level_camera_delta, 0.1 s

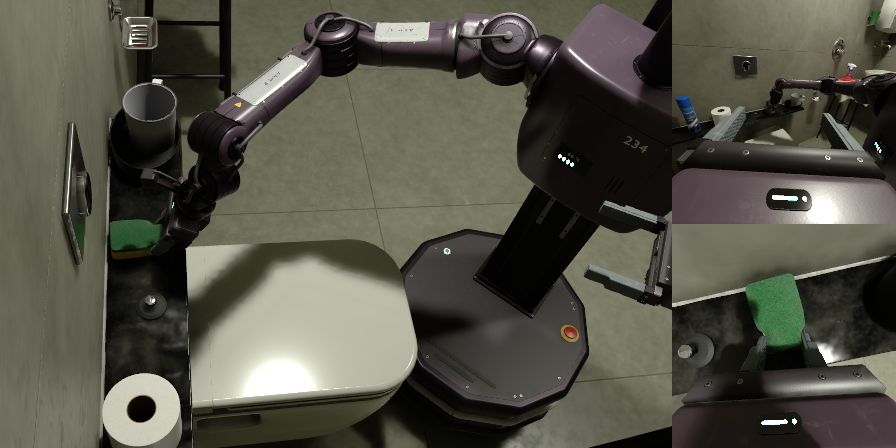R -162 1130 732, -47 88 0, -2 -1 100, 46. L 479 758 541, -92 7 39, 40 2 92, 110. Camera 1150, 12 81 57, 99 -14 0

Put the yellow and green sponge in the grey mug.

R499502522500500500498 L500500500500500500500
